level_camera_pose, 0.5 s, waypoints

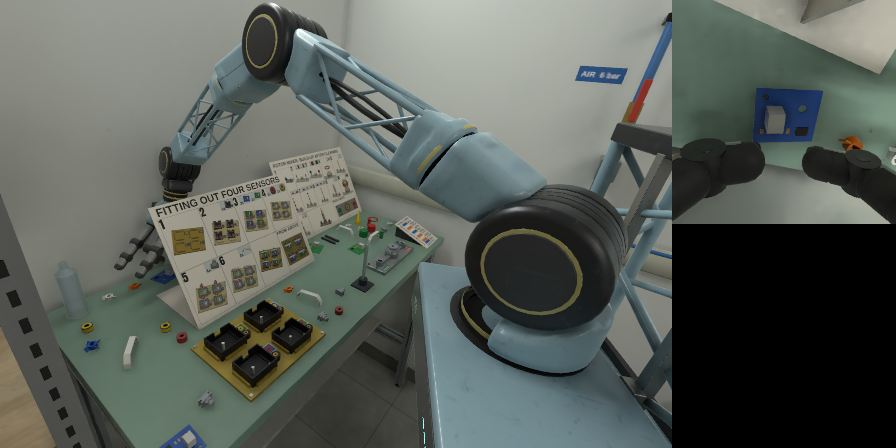R -441 533 803, -18 97 -17, -26 -21 -94, 23, tips 0 -25 158, 30 124 157, 0 22 160, -30 125 157. Base. Camera 584, 3 43 90, 100 -8 0
R390633451482597483474479406023t500500500i500500500m500500500r500500500 B500500500

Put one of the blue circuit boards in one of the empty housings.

R391641450481597484469479407023i500501500m500501500
